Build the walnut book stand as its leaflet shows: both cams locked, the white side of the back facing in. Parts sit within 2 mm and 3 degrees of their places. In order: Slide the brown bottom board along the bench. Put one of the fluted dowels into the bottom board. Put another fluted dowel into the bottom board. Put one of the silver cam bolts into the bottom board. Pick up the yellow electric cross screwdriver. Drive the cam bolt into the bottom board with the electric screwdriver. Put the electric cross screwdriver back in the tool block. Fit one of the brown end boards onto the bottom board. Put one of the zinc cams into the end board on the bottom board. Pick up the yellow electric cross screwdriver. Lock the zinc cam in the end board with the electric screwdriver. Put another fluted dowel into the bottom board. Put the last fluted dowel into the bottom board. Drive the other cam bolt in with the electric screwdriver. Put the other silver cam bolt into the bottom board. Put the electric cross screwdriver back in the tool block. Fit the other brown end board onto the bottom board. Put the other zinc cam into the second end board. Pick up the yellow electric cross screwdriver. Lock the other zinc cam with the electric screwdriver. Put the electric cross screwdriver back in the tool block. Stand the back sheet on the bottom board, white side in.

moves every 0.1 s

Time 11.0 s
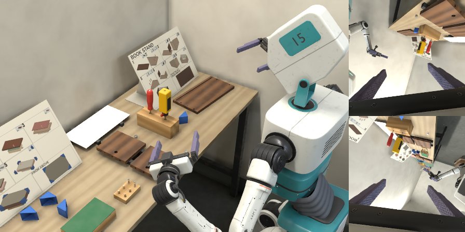C536 R574701625416507447553523419128e657765644 L501718514513507599409539509128e543767438

hold
R500498500 L500498500
R500493500e500493500 L500493500e500493500
R500487500e500486499 L500486500e501486500
R500481500e500481499 L500481500e500480500
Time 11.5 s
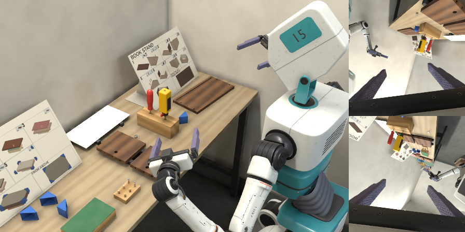C536 R574697625416507447553523419128e657762644 L501713514513507599409539509128e543764438

R500476500e500477502 L500477500e498478500
R500474500e499475503 L500475500e497477499
R500477500e499478502 L500477500e499478499
R500480500e500480500 L500480500e500480500
R500481500e501480499 L500480500e500480501
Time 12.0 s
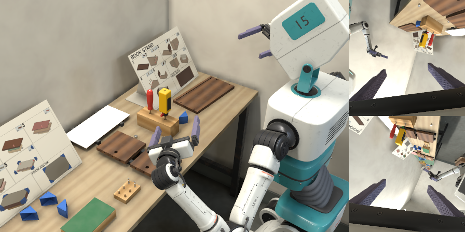C536 R574684625416507447553523419128e656750645 L501700514513507599409539509128e542752437

R500479500e500479500 L500478500e500479500
R500479500e500479500 L500479500e500479500
R500480500e500480499 L500481500e501480500
R500480500e500480499 L500481500e501480500
R500480500e500480500 L500480500e500480500
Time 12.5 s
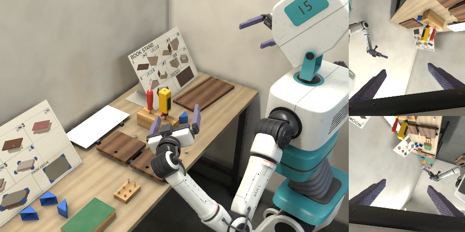C536 R574673625416507447553523419128e656738645 L501689514513507599409540509128e543740437

R500481500e500481500 L500480500e500480500
R500482500e500481499 L500481500e501481500
R500485500e501484497 L500485500e503483501
R500491500e501490497 L500492500e503489501
hold
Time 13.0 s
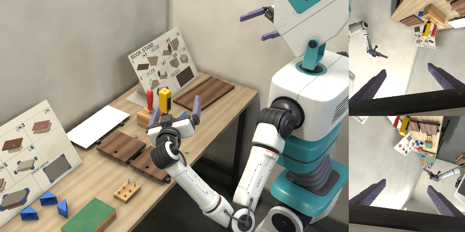C536 R574665625416507447553523419128e657729644 L501682514513507599409539509128e543731438

hold
hold
hold
hold
R477499495
R456496489
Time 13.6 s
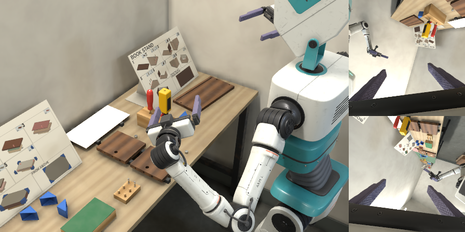C536 R571665624416507447553523419128e655729645 L501682514513507599409539509128e543731438

R453485481
R462474475e465478510
R471466471
R475462468
R479462466
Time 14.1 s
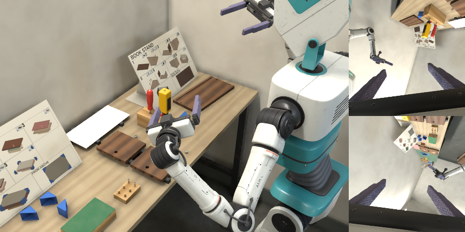C536 R551651610416508446554523419128e636716650 L501682514513507599409539509128e543731438

R482463464
R486465461
R491470461e472470498
R496482475
R499494491
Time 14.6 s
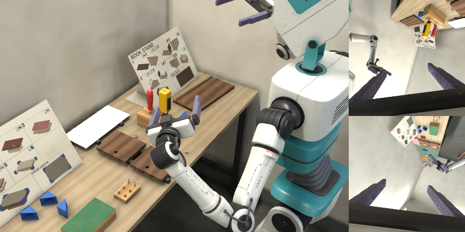C536 R545635591416508447553523419128e622699650 L501682513513507599409540509128e543731438

hold
hold
hold
B500500505
B501500513
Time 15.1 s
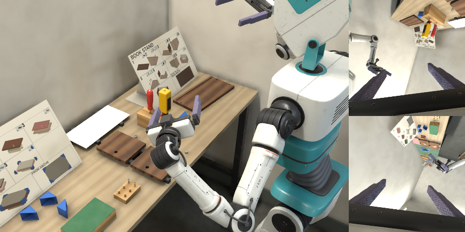C536 R544635591416507446554523419128e621699650 L501682513513507599409539509128e544731437

B502500523
R499500500 L500500499 B503500532
L500500499 B503500541
L500500499 B503500549
R500500499 B504500556
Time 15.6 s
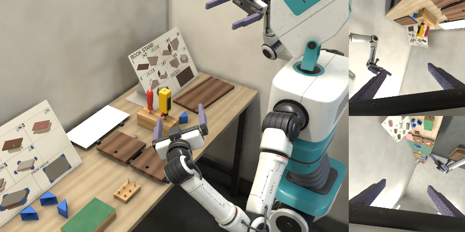C536 R535635581424507436564523427128e604699650 L503682498499507600408539497128e555731428

B505500562
B506501567
B506501572
L500500499 B506500576
R500499499 B505500579
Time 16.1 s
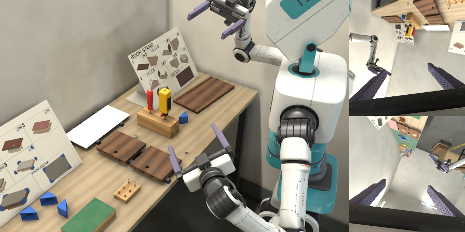C536 R522635557443507418581523446128e570699642 L512682468473507596412540473128e581731416

B506501580
R500500499 B506501580
B506500579
B506500577
B506500574
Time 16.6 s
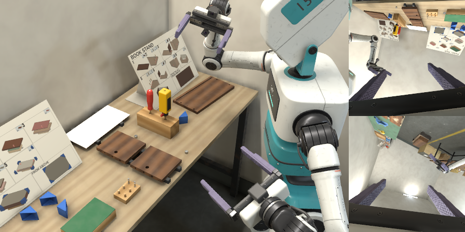C536 R515635527471507405593523473128e536699622 L533682439446507584424539448128e614731410

B505501570
B505501564
B504500558
R500500501 B504500551
R500500502 B503500544
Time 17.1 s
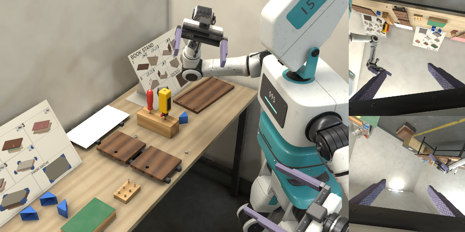C536 R516635503494507400597523496128e514699600 L554682422427507568439539431128e640731412

B503500535
L499500501 B502500526
B501500517
R499500501 L499500501 B501500508
B506500502
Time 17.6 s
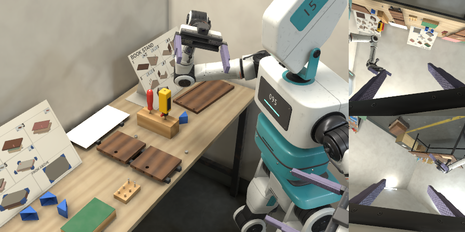C536 R518635494503507400597523504128e507699591 L563682417422507562445540426128e650731415

R499500501 B517500500
B532500500
B545500500
B553500500
B558500500
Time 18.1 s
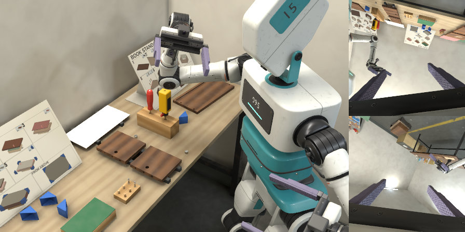C536 R500635489502507400597523504128e489699585 L545682411422507562445539426128e632731409

B559500500
B555500500
B548500500
B537500500
B524500500
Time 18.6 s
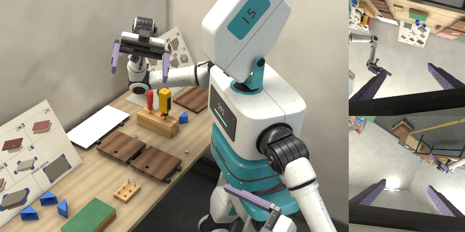C536 R473636480503507400597523504128e463699577 L518682403422507562445540426128e605731400

B510500500
B501500496
B499500487
B499500476
B500500465
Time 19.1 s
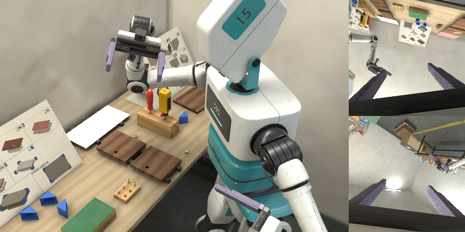C536 R470635483499507400597523501128e463699580 L512682404424507565442539428128e599731398

L499500501 B501500456
B501500448
R499500501 L499500500 B500500440
L499500500 B500500433
B500500428
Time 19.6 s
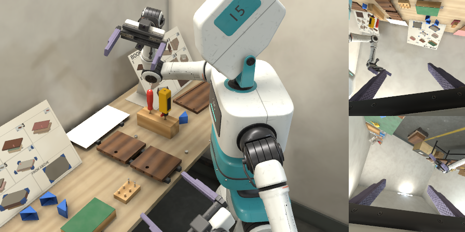C536 R465635504478507403595523480128e479699600 L489682418439507579429539442128e573731394

B500500425
B500500423
R501500500 L500500501 B500500422
L500500501500500500500 B500500422
B500500423
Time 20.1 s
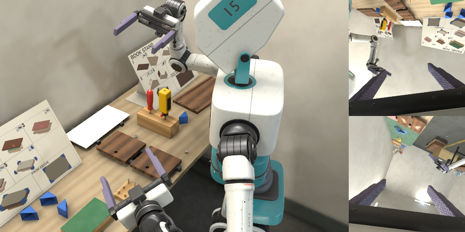C536 R467635534451507413585523453128e507699622 L464682445465507594415540466128e538731397

R500500500 B500500427
B500500432
L500500499 B500500438
B500500445
B500500453
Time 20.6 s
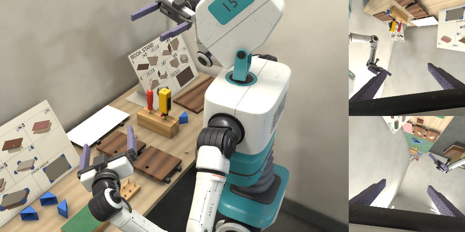C536 R475635559431507428571523433128e536699634 L450682473490507599409539488128e509731408

L500500499 B500500462
B500500471
R499500499 L500500499 B500500482
L500500499 B500500492
L500500498
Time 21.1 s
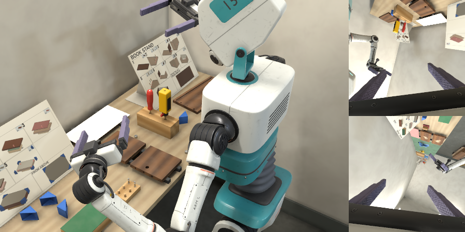C536 R479635567424507435564523427128e547699636 L447682484499507600408539497128e499731414

R500500499
hold
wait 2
L500499501
L500498503501501500500
L501495506502502501500
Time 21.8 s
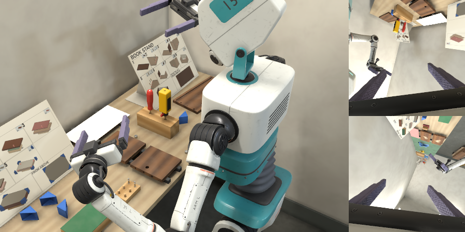C536 R479635567424507435564523427128e547699636 L447681484500506600408539497128e499731414

L501492509504502502500
L502489513505503502500e495498501
L502486516506504502500e494496500
L503483518507505502500e492496501
L504481520508505501500e490497502
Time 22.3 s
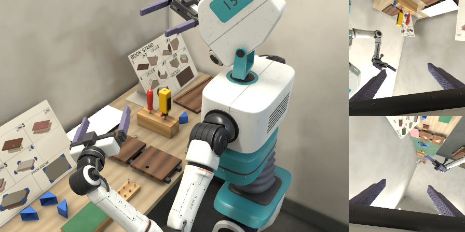C536 R479635567424507435564523427128e547699636 L448674491507497600407536507128e496730415

L504479523509505501500e489497503
L504477524510505501500e488496504
L505476525511506500500e488495504
L505475526511505498500e488495503
L504475527511505497500e487494503
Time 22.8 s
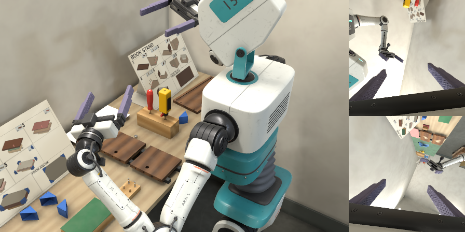C536 R479635567424507435564523427128e547699636 L450662505517479596409533524128e489727416

L502476527511504496500e486493504
L500477528511503494500e487492504
L498480529510502492500e487491503
L495484530508500491500e487490503
L492489532506499489500e487489503
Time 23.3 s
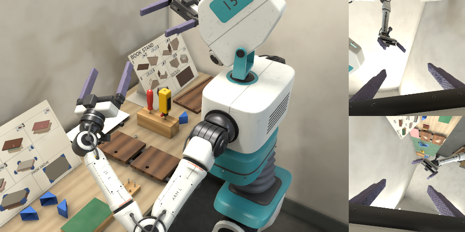C536 R479635567424507435564523427128e547699636 L449650521519459589414538535128e480721418

L489495533504497488500e488488502
L484502534502495486500e489487501
L481510534499494485500e489486501
L478518534496492485500e490486501
L476524533494490485500e490486502
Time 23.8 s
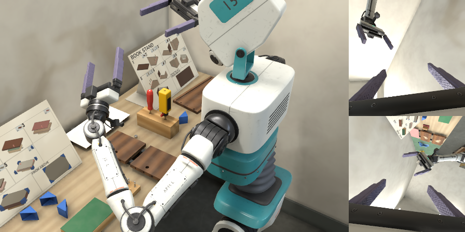C536 R479635567424507435564523427128e547699636 L440653540500455589424558529128e474714419

L475528530493489485500e490488503
L474529528492488485500e488488506
L476528527491488486500
L481526525489490488500
L488523523489492490500e485490513
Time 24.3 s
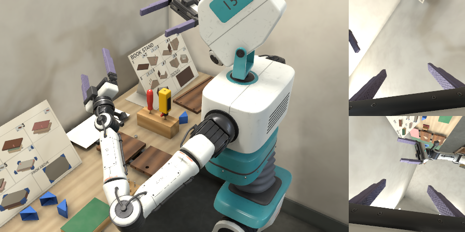C536 R479635567424507435564523427128e547699636 L427668555472473592439579504128e467709424

L493522522488493492500e485491515
L498524522486494494500e484489517
L502527521484496496500e485487515
L506530518482497496500
L509532514480498497500
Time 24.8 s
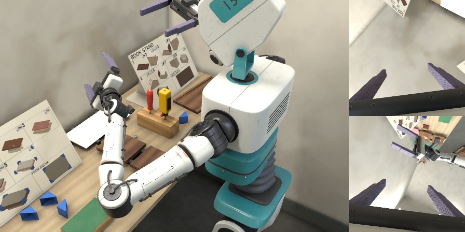C536 R479635567424507435564523427128e547699636 L426682567460502592449582476128e458703433

L511534510479499499500e488482513
L511535505478499500500e489480513
L511534500478500501500e491479512
L511534495478500501500e492478511
L510533490477500502500e492478511
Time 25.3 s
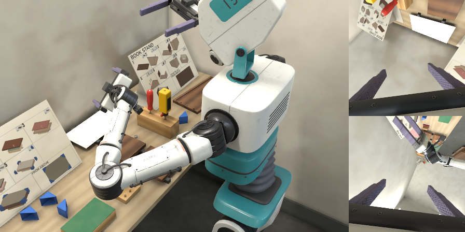C536 R479635567424507435564523427128e548699636 L432701568459538583449566444128e453693440

L509530486477501502500e494478511
L507527483478501502500e495479508
Re501500500 L506524480479501503500e497480507
L505522477480500503500e498481506
L503518476481500503500e499480507
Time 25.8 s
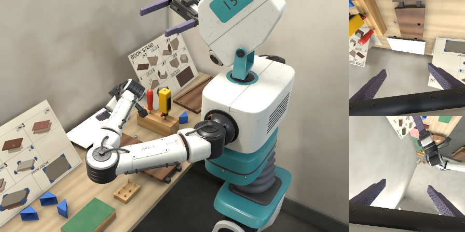C536 R479635567424507435564523427128e547699636 L436715558457566561446536424128e450681444

L502516476482500503500e499483505
L501512477484500502500e499487504
L500509478486500502500e500488503
L500508480488500502500e501488502
L500506482489500502500e501489502
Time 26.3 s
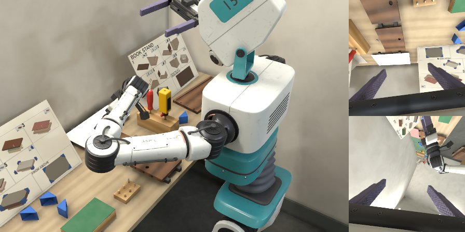C536 R479635567424507435564523427128e547699636 L437722546453579541445510417128e450674446

L500504485491500501500e501491503
L500503489493500500500e500494502
L500502493496499500500e500496502
L500501496498499501500
hold
